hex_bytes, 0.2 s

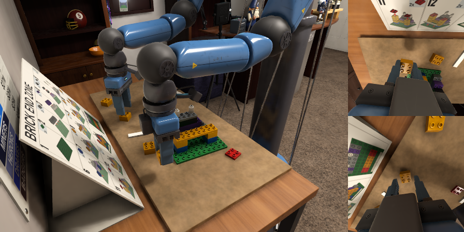R -189 386 673, 0 100 0, 24 0 97, 44. L -38 365 407, 0 100 0, -35 0 94, 30. Base. Camera 446, -2 54 84, 100 4 0

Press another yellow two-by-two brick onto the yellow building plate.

80080080080080080088B6C094D71980580A7CCFF6800800800
